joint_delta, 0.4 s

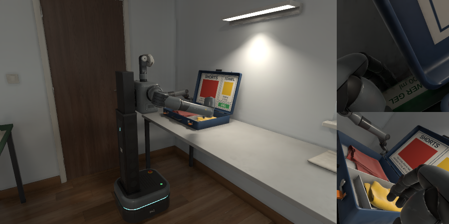R joints -67 76 45 108 -24 61 85, 365 -403 159, 25 36 -90, 53 73 43, 39, tips 17 19 123, 26 75 125, 6 75 124, -15 75 121. L joints 58 24 -8 39 43 -53 -3, 811 283 27, 9 -22 -97, -99 7 -11, 45, tips 17 -15 124, 26 -77 124, 6 -77 125, -15 -76 121. Torso joints 569. Base. Camera -612 -1503 561, 50 83 -26, 86 -51 0

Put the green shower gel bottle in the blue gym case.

R499499501501500500500501t500500500i500500500m500500500r500500500 L491504504521493494512484t502470493i499516497m500510497r500504499 B500500500
